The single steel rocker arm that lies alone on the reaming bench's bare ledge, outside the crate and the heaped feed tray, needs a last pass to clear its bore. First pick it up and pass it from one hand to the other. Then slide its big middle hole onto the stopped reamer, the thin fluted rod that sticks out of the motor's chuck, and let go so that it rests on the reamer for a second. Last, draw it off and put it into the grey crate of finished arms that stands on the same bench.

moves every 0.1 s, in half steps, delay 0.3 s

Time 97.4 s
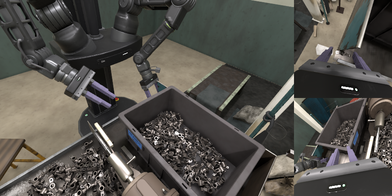C543 R468603353578561492469527409031e396482381 L519660417539587468437500422078e540532445

hold
hold
hold
hold
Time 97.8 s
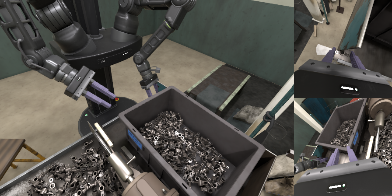C543 R468603353578561492469527409031e396482381 L519660417539587469437500422056e540532445

hold
R499498502499496498500 L498492501
R499498504499492496500 L496486505
R498498506500488492500 L493476509
R500498508499484489500 L489470509
R499498510499480487500 L479466507499498504500
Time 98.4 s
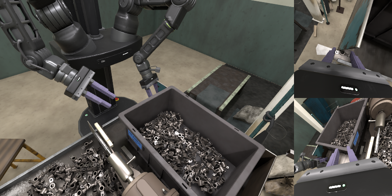C543 R468603353580560494473528408031e396483380 L519659417539587469437500422055e540531445

R497496510500478485500 L469464499496498507500
R495496511501480484500 L457466484494498513500
R494496513500482485500 L449472467492498521500
R494498513499482487500 L445474453488500526500
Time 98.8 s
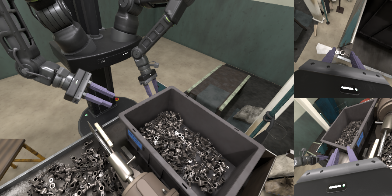C543 R468603355585552506489529405031e398487374 L515652418537587468438497422055e540525447

R494498513499484487500 L446472447485502531500e521492543
R494498513499486489500 L449470444484504533500e528494554
R494498513498488491500 L457468446484506533500e523494552
R492498512498490491500 L460466449484508533500e529504560
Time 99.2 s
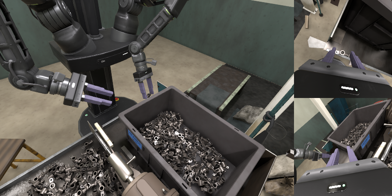C543 R467603357588544517504529405031e399492368 L503646409521590461440480422055e541521452

R492498512498492491500 L464464452482508532500e530512563
R494498515498492491500 L465462455481508530500e524512555
R494500515498492491500 L466460457481508530500e524520555
R494500515500494494500 L468460458482510532500e525530557
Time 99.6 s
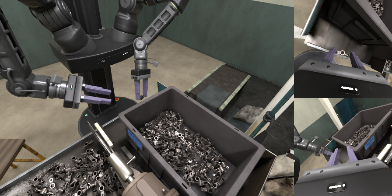C543 R465603360589538524514528405031e399495365 L494639397497587451444458428055e547521464

R496500515500494494500e492510491 L472460461482510532500
R495500517500494494500e488512492 L473458463481510530500
R493500517499494496500e487510494 L472456465481510530500
R496500520497494495500e487510494 L474454468481510530500
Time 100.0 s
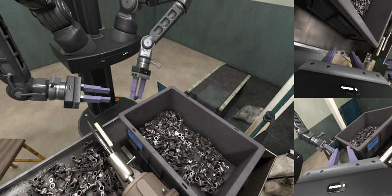C543 R464603363590533529520526406031e398498363 L487630388474577442452437438055e551525474

R498502520497496495500e488512492 L473454470481512530500
R498502520499496496500e490512493 L473454471481512530500
R498502520499494496500e490512493 L474454474483510531500
R500502521499494496500e491512493 L475456478484508527500
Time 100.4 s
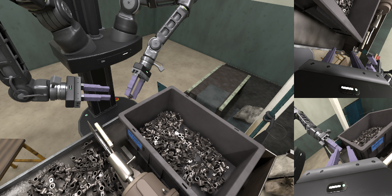C543 R464603366590530532525524406031e395500361 L481620380454561436464421451055e554532481

R501500517499496496500e491510495 L476460483488508521500
R501500513e490508497 L480472490491506516500
R500500508501498498500e490506497 L487482496495502511500
R500500506e494504498 L492490500496500505500
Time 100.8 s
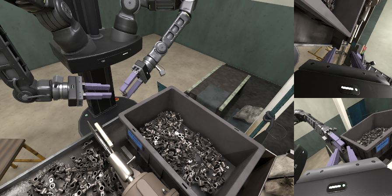C543 R464604370590527535529523407031e393502360 L475611375439543434478410463055e555540483

hold
hold
hold
R505500504
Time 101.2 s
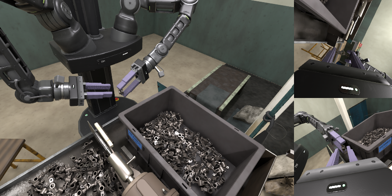C543 R464604371590526536530523407031e392503360 L473609374436538433482408465055e556544484

R512502508499500498500
R522504510499500496500
R530506513501500496500
R534508514
R532508513501500498500
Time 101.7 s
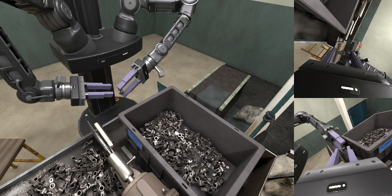C543 R466605372590525536530522407031e393505359 L473609374436538433482408465055e556544484

R525506513
R520504512
R512502508
R507500504
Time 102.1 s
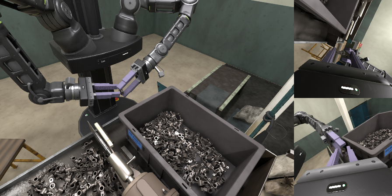C543 R473606375590523536531522408031e396508356 L473609374436538433482408465055e556544484

hold
hold
R499498502500502500477
hold
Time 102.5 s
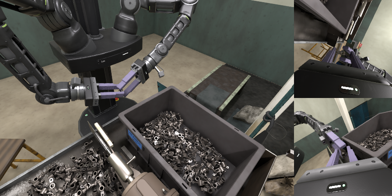C543 R476607376590523536531522408031e396509356 L473609374436538433482408465055e556544484

hold
hold
hold
hold
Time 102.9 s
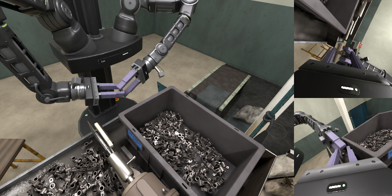C543 R476607376591523535530522407021e396509356 L473609374436538433482408465055e556544484

hold
hold
L499498502500500500522
hold
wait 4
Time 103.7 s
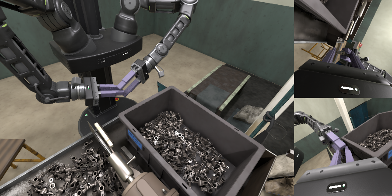C543 R476607376591523535530522407017e396509356 L473609374436538433482408465057e556543484

L499500502
hold
L501498504
L506494508
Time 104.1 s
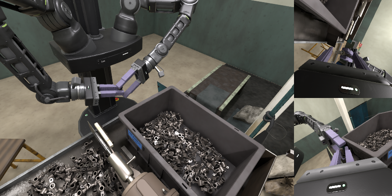C543 R476607376591523535530522407017e396509356 L473609374436538433482408465077e556544484

R496498501 L512490516
R488496497 L520486524
R478498490502502501500 L532480534
R467500478507504504500 L541474545502502499500
R454506464513508506500 L548470551505502495500
